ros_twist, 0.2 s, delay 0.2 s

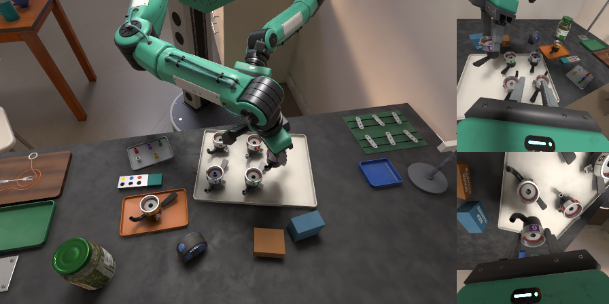R 728 -471 138, 13 31 -94, -93 36 -1, 49. L 552 -400 150, 31 -81 -50, -93 -37 1, 34. Camera 902 -853 655, -41 46 -79, 74 67 0

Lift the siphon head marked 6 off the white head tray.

right_twist: {linear: {x: -0.207, y: -0.040, z: -0.002}, angular: {x: 0.00, y: 0.04, z: 0.35}}
right_gripper: {position: 0.039}
left_twist: {linear: {x: 0.000, y: 0.000, z: 0.000}, angular: {x: 0.00, y: 0.00, z: 0.00}}
left_gripper: {position: 0.034}
